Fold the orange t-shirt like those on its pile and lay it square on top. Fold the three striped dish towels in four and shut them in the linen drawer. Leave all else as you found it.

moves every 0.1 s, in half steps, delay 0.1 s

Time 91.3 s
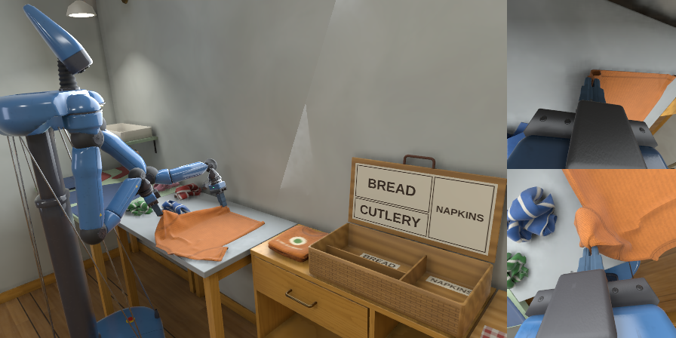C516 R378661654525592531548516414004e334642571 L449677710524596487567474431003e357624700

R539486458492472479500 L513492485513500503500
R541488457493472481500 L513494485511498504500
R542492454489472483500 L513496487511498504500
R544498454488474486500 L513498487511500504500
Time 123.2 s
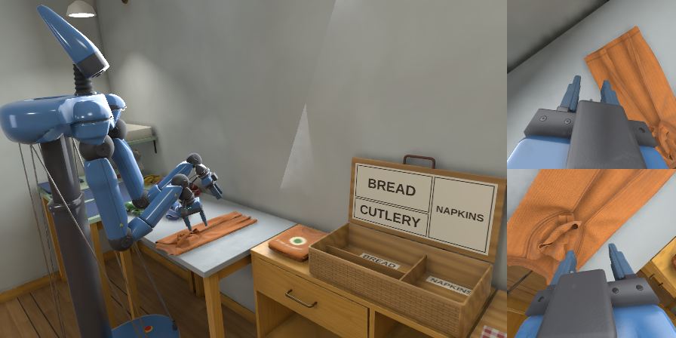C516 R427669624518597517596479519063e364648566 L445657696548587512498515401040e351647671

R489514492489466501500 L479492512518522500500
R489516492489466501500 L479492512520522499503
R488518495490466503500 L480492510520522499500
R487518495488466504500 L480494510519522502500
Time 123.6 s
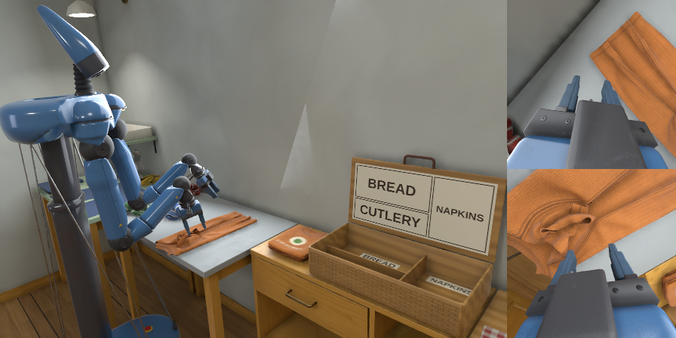C516 R424672623513598514588482545063e364648566 L441655698551585516481529406043e346648670

R486518498488466504500 L482494509519524502500
R486518503490468503500 L486494507520524499500
R485514510492472502500 L491496504515518499500
R481512516492478502500 L496498502512514501503
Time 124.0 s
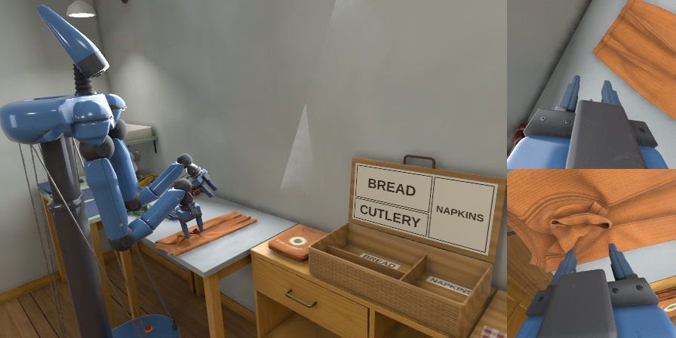C516 R421676624508599509574489566063e364648567 L438654700553583519466541416043e342648669

R476508523493490504500 L497500499507508501500
R471506528496498504500
R470508530497500504500
R470512530496500504500
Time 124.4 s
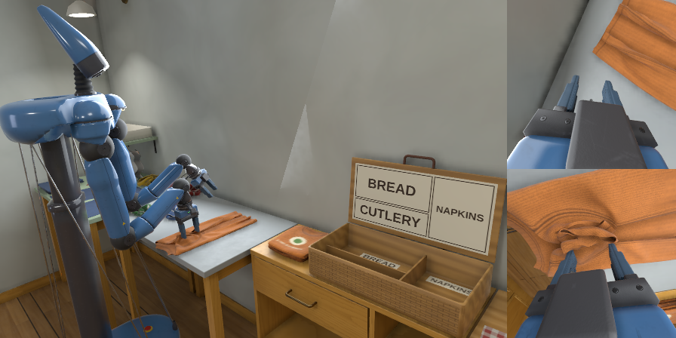C516 R416678628505600505571493570063e365648569 L437654700554582520463544418046e341648669

R471518528495500507500
R477524525495500507500
R486522516
R491518509499500503500
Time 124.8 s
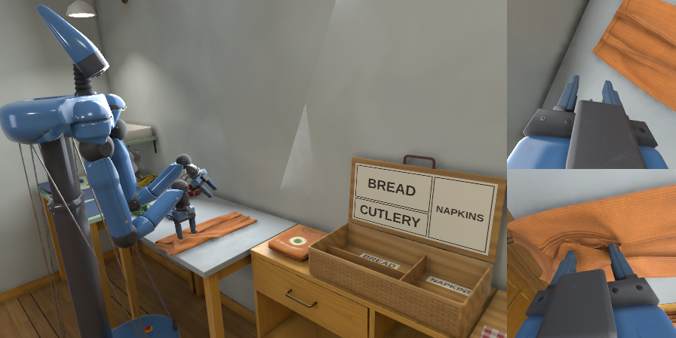C516 R410683635501600501571499570063e366648572 L437654700554582520463544418046e341648669

hold
hold
R500502500
hold
hold
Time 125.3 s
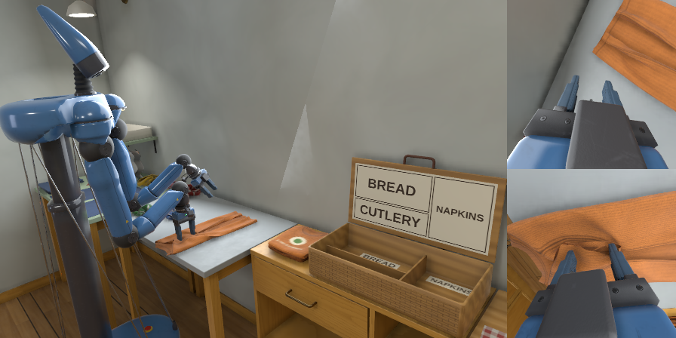C516 R410684635500600500571500570063e366648572 L437654700554582520463544418046e341648669

hold
R499496498501500497497 L504500494504508500500
R499490498502502495500 L505502487510516502500
R501484497504504491500 L505502478513522503500
R503480496506504490500 L505502473515526504500
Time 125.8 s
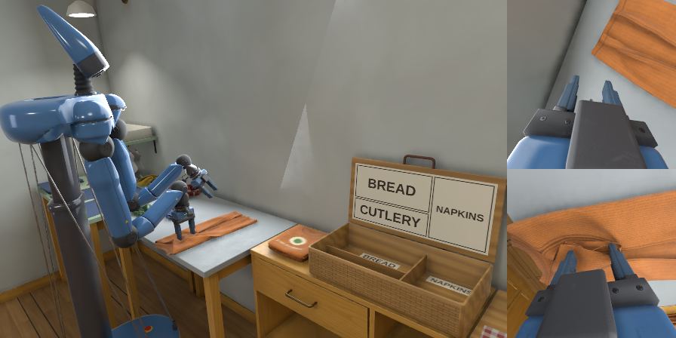C516 R410682635503600501572497570060e365648571 L438655698554582519456547424046e340648668

R503476496505504488500 L505504469517530503500
R504474496505504488497 L505504466517530503500
R510472493508512485500 L505504464514526502500
R513470491511522481500 L505504460512520501500
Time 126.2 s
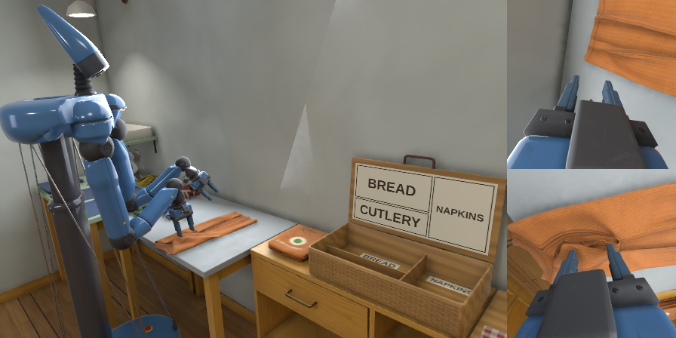C516 R410678634511599505573489567057e363648569 L439655692556581518441554440046e339649668

R518470487513526480500 L504504458512518501500
R525470483513526480497 L504504458512520501503
R531468478513524480500 L503504456512520501500
R537466475512524479500 L502506454510520502500
